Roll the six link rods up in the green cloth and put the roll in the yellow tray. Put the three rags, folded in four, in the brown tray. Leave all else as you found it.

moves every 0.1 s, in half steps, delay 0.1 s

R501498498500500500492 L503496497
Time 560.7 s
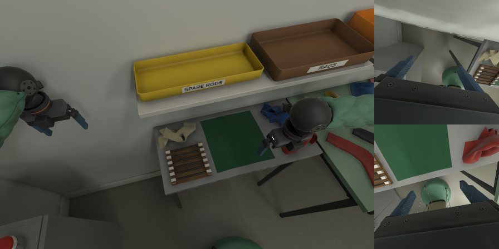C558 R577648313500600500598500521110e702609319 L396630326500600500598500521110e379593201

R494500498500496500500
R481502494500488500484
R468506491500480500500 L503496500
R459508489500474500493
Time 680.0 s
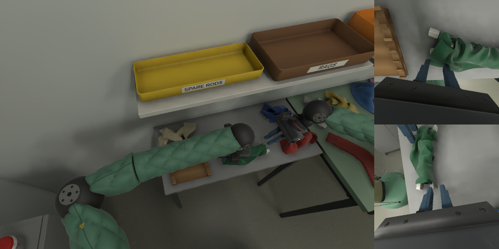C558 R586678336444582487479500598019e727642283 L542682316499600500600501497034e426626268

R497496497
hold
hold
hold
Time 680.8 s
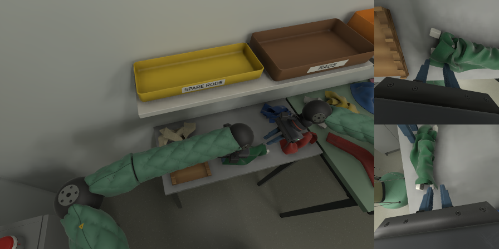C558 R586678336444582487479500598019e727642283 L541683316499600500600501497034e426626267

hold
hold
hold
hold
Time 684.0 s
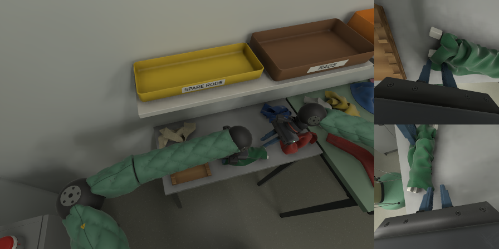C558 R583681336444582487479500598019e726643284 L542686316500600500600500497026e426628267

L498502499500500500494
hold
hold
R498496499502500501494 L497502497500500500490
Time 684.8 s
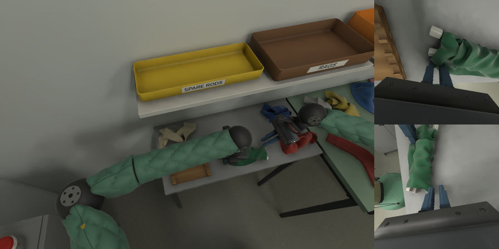C558 R583681336443582488479500598013e726643284 L541686316500600500600500497014e425628267

R498498499500500500496 L498502499500500500493
hold
hold
L498502496500500500503
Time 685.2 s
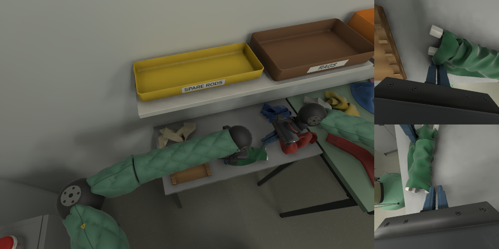C558 R583681336443581488479500598007e726644284 L542686316500600500600500497005e426628267

R500496497501500498493 L498502496500500500495
hold
hold
hold
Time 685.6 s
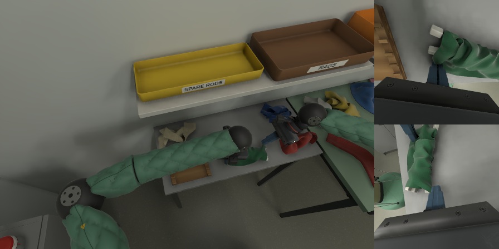C558 R583681336444582488479500598000e726643284 L541686316500600500600500497002e426628267

hold
hold
hold
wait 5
R501492498500500500510 L496496499
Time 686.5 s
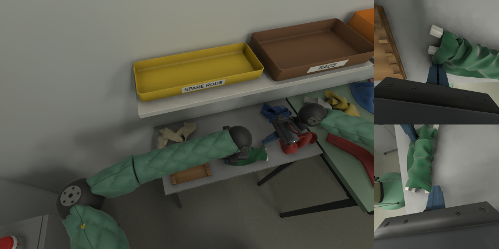C558 R583681336444582488479500598000e726643284 L541686316500600500600500497002e426628267

R504486501 L496490499
R510480504 L494482500
R513476503500500500505 L493476499
R515474505 L492472501
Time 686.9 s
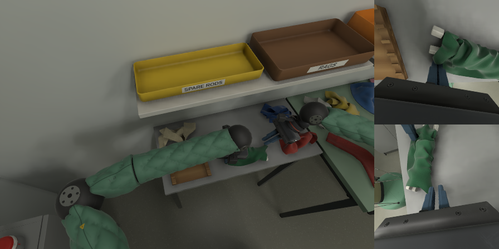C558 R585679337444582488479500598015e727642283 L541684317500600500600500497002e425627266

R512474505500500500505 L490472502
R512476505 L489474504504498501500
R511478502500500500505 L488472505507496501500
R509482502 L487470509511496502500e494482495
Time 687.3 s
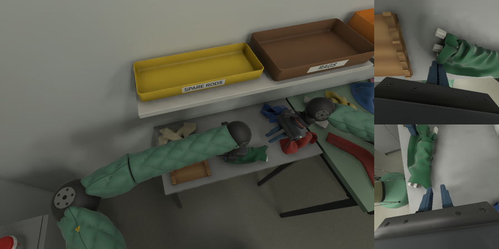C558 R588674338444582488479500598025e728641282 L539679317499600502600501498002e424624265

R507484501 L484468515516494503500e492478493
L483470517521492503500
L483472517523490504500
L484476518523492504500
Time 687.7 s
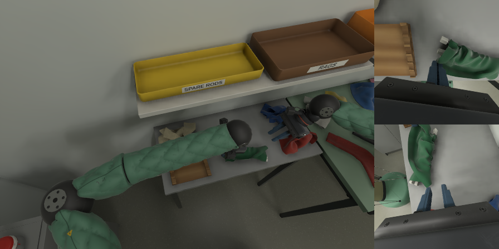C558 R589672338443582488479500598025e729640282 L536674321497599514600502503002e421620263

R498496499 L486480522523492504500
L488486524523490501500
L488488524523490501500
L486490528523490501500
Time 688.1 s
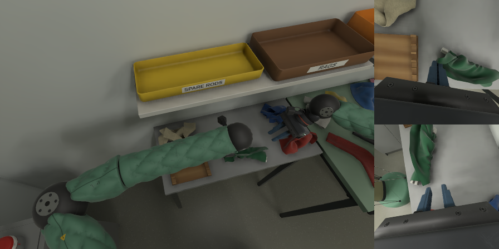C558 R589672338443582488479500598025e729640282 L533670325494596527600504509002e420618262

L488490532523490501500
L488490532521488500500
L488492529520490499500e500502500
L489492525517492499500
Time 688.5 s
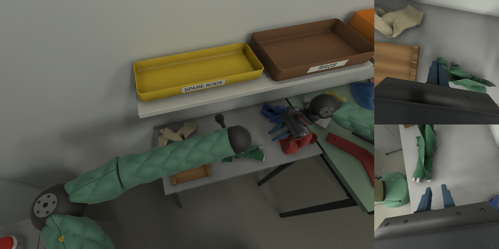C558 R589672338444582488479500598025e729640282 L531669332491590542598502518002e419618261

L491492519513494500500
L498494509507496501500
hold
hold
